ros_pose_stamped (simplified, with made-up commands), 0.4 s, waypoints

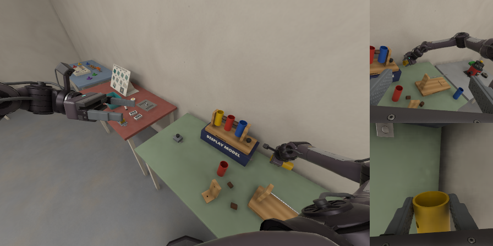R 397 -707 74, 29 -37 -88, 55 -69 47, 49. L 470 56 579, -23 -95 -19, -94 17 30, 110. Base. Camera 136 -27 797, 71 -21 -68, -28 -96 0
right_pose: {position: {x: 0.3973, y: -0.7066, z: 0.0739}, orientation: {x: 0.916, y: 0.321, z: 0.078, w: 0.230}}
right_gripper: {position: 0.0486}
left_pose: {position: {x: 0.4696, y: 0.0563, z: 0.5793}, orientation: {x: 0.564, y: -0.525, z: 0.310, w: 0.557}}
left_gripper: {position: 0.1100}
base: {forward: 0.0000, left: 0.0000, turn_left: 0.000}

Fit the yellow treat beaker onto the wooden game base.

right_pose: {position: {x: 0.3708, y: -0.6342, z: 0.1391}, orientation: {x: 0.938, y: 0.271, z: 0.100, w: 0.192}}
right_gripper: {position: 0.0387}
left_pose: {position: {x: 0.4698, y: 0.0570, z: 0.5791}, orientation: {x: 0.564, y: -0.525, z: 0.311, w: 0.557}}
base: {forward: 0.0000, left: 0.0001, turn_left: 0.000}
